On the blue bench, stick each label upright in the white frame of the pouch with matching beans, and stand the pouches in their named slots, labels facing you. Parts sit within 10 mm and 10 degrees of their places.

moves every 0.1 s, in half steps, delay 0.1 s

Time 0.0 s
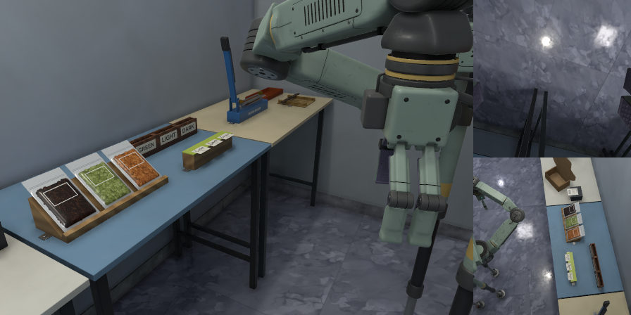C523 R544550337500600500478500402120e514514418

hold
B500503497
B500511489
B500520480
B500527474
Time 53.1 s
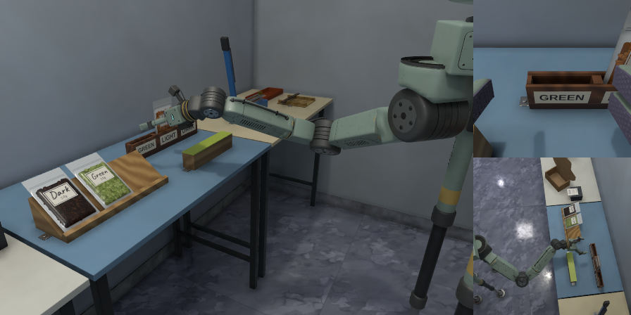C523 R433580513422541547551500586106e565585496

R472498399482498473500
R472498399482498473500
R473496401485500474500
R472496399485500474500
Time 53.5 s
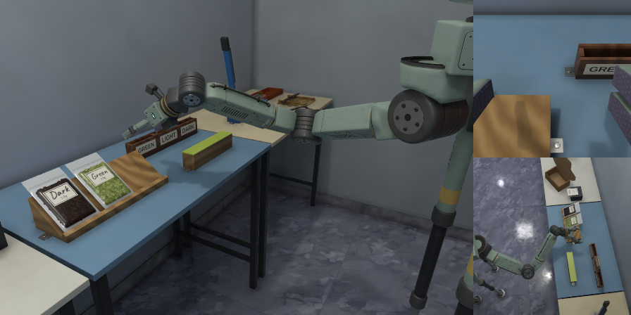C523 R426579488433563539551501586106e544573490

R471498401485500474500
R471504410485500476500
R470510419490500481500
R466520434492500486500
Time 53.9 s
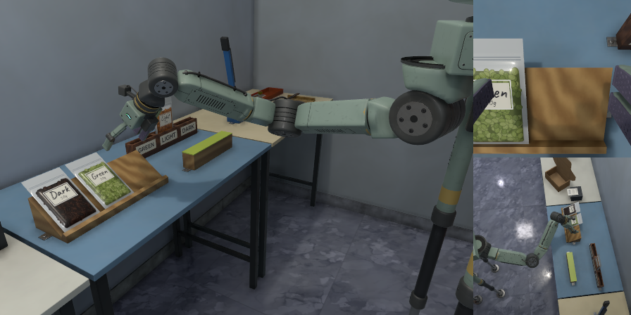C523 R420579470445577532551500586106e532567481

R462528451494500492500
R461536464
R465538474
R473530483
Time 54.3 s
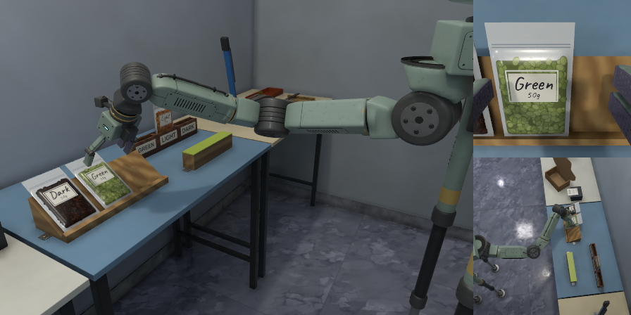C523 R411586457451582529551500586106e521564469

R483520490
R492508497
R497504499
hold
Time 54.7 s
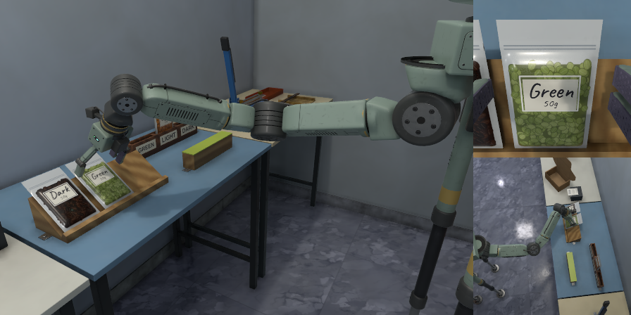C523 R408590455451582529551500586106e520565467

hold
R498502501
R497506503
R493512505500498500500
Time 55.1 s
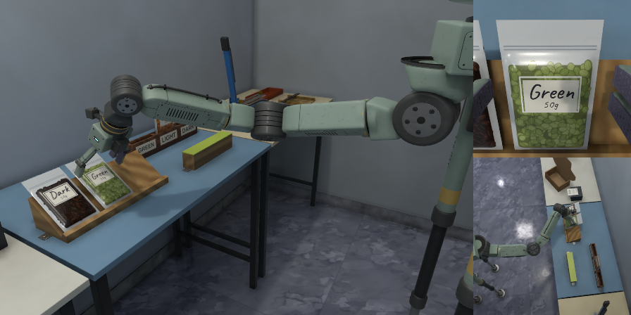C523 R408590456451582529551500586106e520565467

R492516506
R490518507
R490518507
R490514507
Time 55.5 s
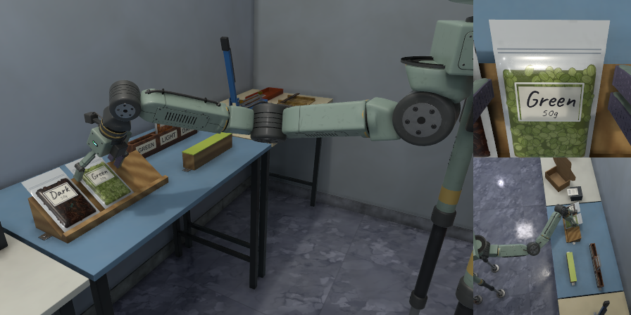C523 R406594457450582528550500586106e520566466

R493512505
R496506502
hold
hold
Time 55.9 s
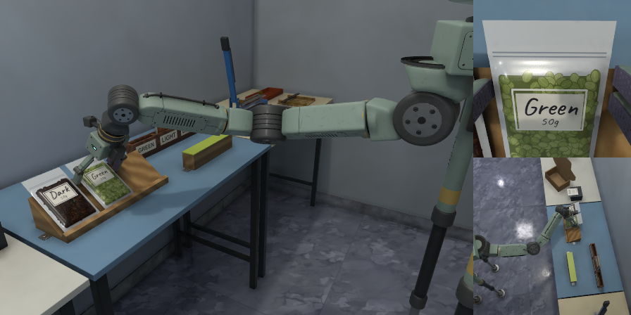C523 R405596457450582528550500586106e520566465

R500500500500500500481
hold
hold
hold
hold
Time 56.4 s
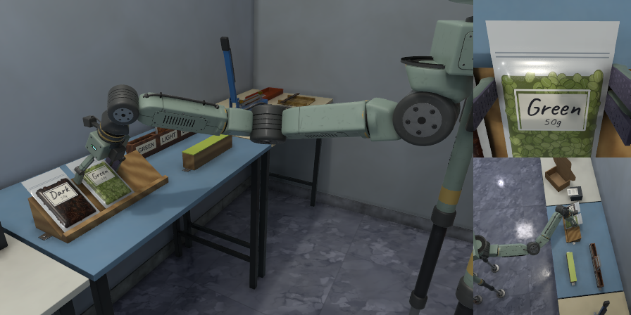C523 R405596457450582528550500586097e520566465

hold
hold
hold
hold
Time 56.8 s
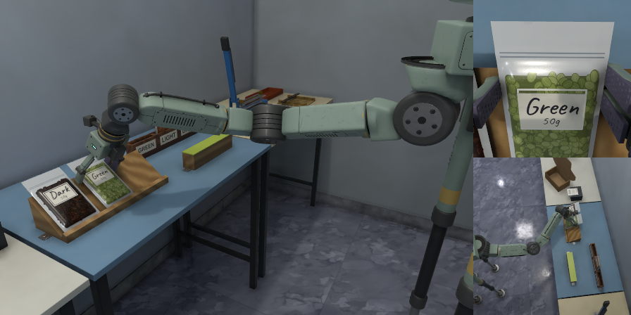C523 R405596457450582529550500586089e520566465

R500500500
R502494499
R507484497
R511474495503500503500
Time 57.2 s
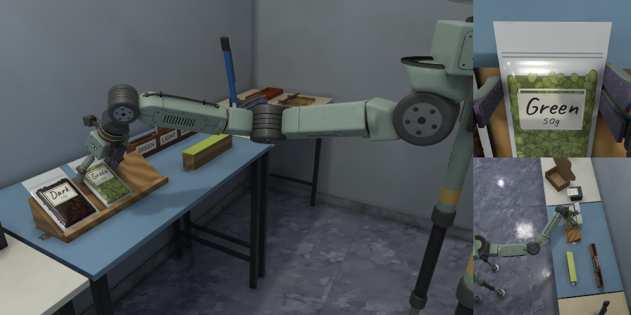C523 R405595457451582528550500586088e520566465

R514466496505500507497
R516460497506500508500
R519456499507500510500
R518458501507500512500
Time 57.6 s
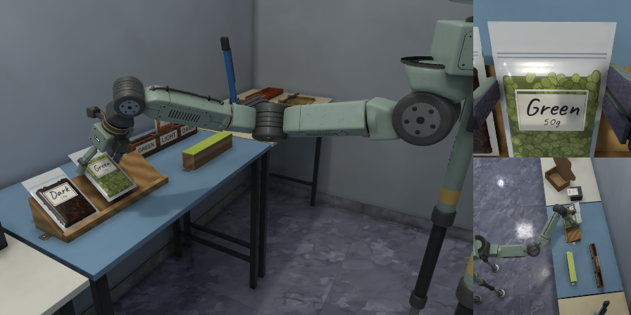C523 R408587456446578531550500586094e522566470

R513468501504500509500
R509480501502500506500
hold
hold
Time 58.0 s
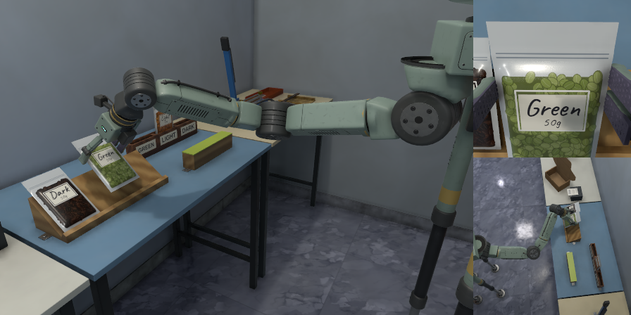C523 R411581457442574534550500587096e524566472

R500500500
hold
R501498502501500502500
R503492512502500506500
R506484526506500508500
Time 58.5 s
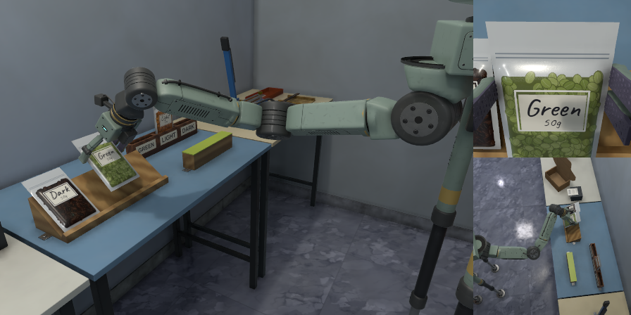C523 R411581457441573534550500587096e524566472

R510470550509500516500
R514456570514500522500
R518454584515500526500
R520458589516500528500
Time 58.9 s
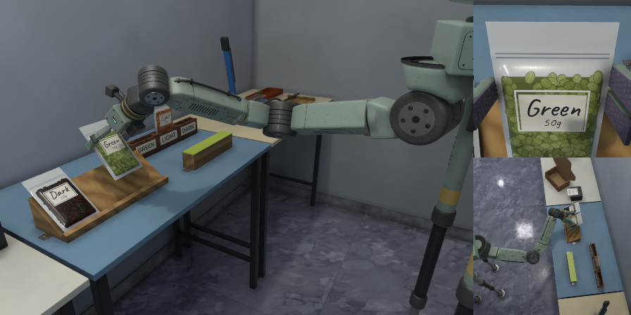C523 R414573469432561540550500587096e534568482

R522466593517500530500
R522476593517500530500
R523488596517500530500
R525496600517500530500
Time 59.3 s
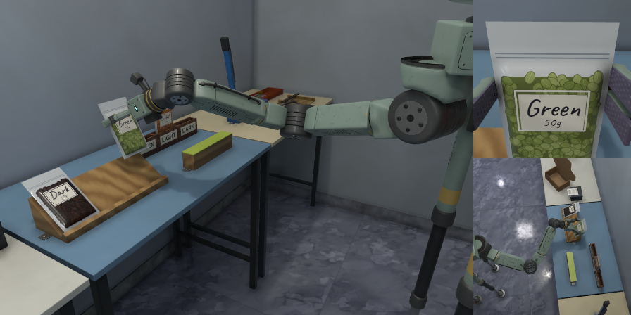C523 R419567489421540546550500587096e549576492

R526498602518500532500
R525498600518500532500
R519500596516502528500
R511504589515500524500
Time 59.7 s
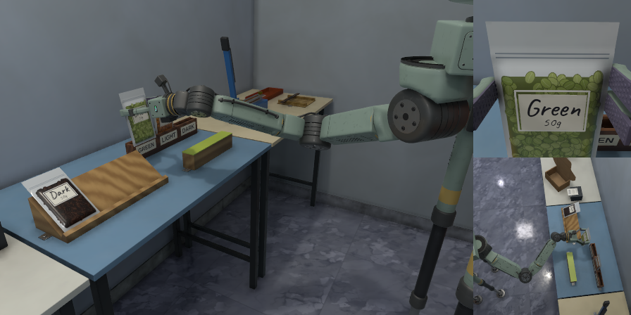C523 R423566509415517549550500587096e560583495

R498508572510500519500
R485514556507500512500
R472518542
R465520530501500502500
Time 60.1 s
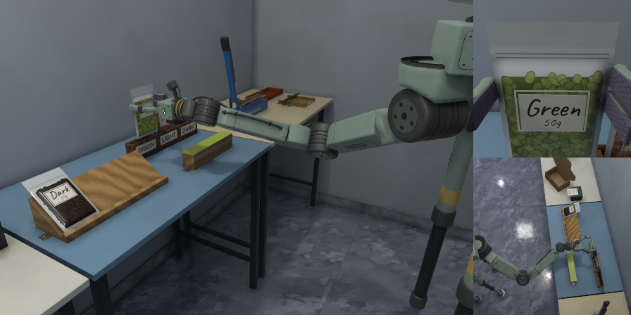C523 R423568527413500550550499587096e563589493

R472514521
R481510510
R491504504
hold
